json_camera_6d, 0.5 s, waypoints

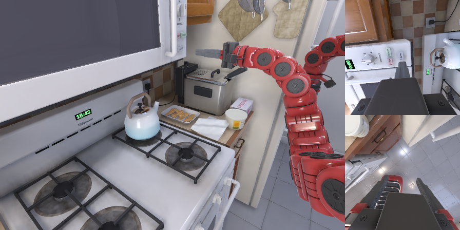R 578 -24 828, 2 87 50, 99 -10 12, 80. L 100 -235 680, -81 -27 52, 3 87 49, 0. Camera 1483, -2 -87 -50
{"right": {"position": [0.578, -0.024, 0.828], "rotation": [-0.151, -0.487, 0.860, 0.988, -0.096, 0.119], "gripper": 0.080}, "left": {"position": [0.100, -0.235, 0.680], "rotation": [0.586, -0.409, 0.700, 0.028, 0.873, 0.487], "gripper": 0.000}}

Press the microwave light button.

{"right": {"position": [0.578, -0.024, 0.827], "rotation": [-0.151, -0.487, 0.860, 0.988, -0.096, 0.119], "gripper": 0.080}, "left": {"position": [0.102, -0.239, 0.680], "rotation": [0.593, -0.411, 0.692, 0.020, 0.867, 0.498], "gripper": 0.000}}
